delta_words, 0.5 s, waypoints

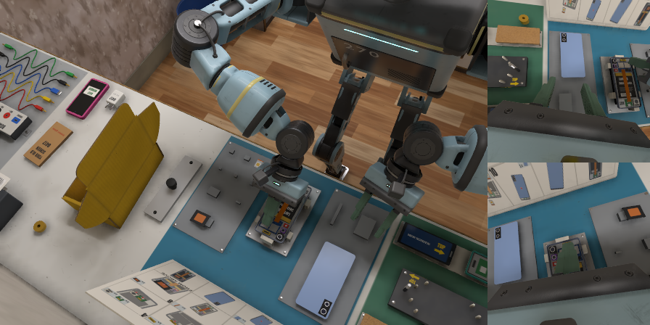R -45 922 362, -34 77 -54, -84 1 54, 0. L 170 875 325, -44 77 -46, -73 0 69, 50. Base. Camera 1836, -10 87 49, 99 11 0

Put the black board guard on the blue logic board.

R left 59 up 8 away 10 tipaway 5 cw 27 tipright 4 open 38 L right 0 B500500500
